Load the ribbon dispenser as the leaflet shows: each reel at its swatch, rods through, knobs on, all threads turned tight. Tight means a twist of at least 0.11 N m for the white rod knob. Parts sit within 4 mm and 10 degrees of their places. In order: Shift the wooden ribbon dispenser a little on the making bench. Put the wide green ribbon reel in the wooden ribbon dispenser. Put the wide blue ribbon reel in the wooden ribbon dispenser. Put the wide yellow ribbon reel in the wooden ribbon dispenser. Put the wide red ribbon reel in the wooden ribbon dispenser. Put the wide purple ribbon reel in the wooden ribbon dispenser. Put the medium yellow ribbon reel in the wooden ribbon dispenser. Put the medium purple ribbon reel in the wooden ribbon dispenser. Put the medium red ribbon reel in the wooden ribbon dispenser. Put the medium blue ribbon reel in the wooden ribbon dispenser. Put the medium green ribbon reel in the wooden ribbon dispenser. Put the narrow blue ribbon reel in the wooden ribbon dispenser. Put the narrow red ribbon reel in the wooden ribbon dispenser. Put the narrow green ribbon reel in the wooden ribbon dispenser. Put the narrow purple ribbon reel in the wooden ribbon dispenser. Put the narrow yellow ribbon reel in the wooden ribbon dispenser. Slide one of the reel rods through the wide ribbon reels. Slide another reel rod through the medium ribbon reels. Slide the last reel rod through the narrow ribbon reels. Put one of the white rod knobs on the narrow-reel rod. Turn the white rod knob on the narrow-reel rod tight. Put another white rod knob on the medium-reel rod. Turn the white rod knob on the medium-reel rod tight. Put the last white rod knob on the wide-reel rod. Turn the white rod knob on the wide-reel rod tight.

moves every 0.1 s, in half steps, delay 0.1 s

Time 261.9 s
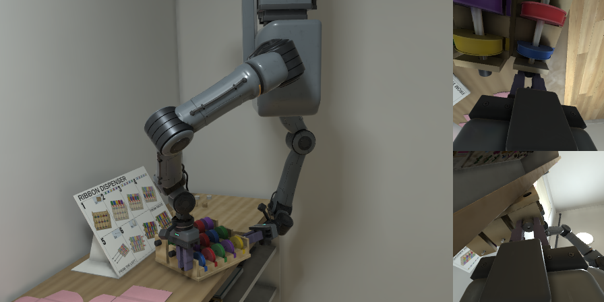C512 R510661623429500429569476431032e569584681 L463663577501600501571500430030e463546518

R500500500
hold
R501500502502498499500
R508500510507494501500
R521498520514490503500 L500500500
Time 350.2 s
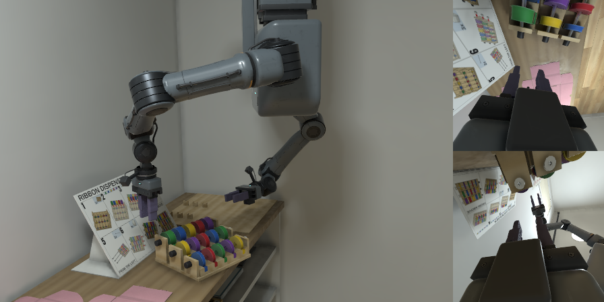C512 R499636666430500429570488430033e583571695 L434624588500600501571501429036e453523525

hold
hold
hold
hold
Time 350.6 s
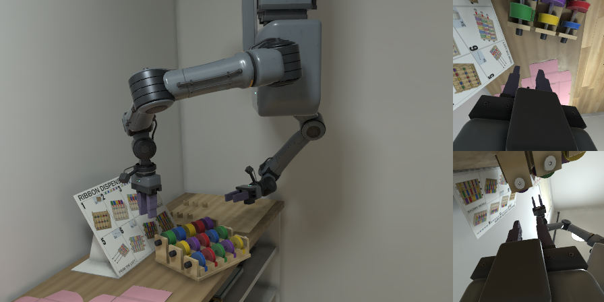C512 R499636666430500429570488430033e583571695 L434623587500600500571500429036e453522524

hold
hold
hold
hold
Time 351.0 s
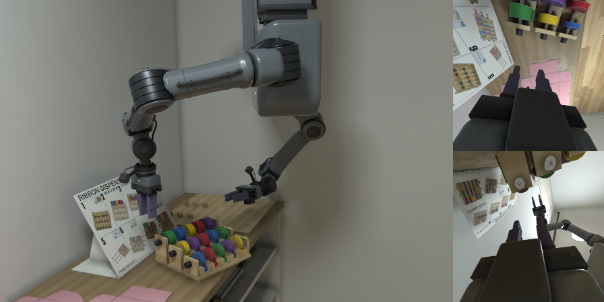C512 R499636666430500429570488430033e583571695 L434624587500600500571500429036e453522524

hold
hold
hold
hold
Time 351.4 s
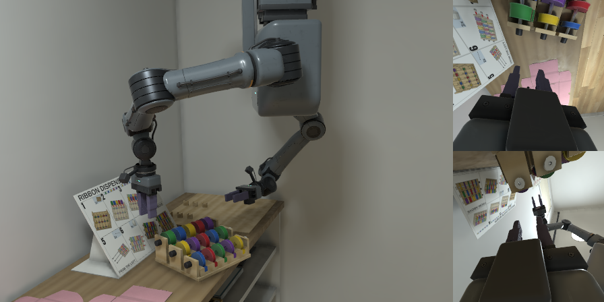C512 R499636666430500429570488430033e583571695 L434624587500600500571500429036e453522524

done
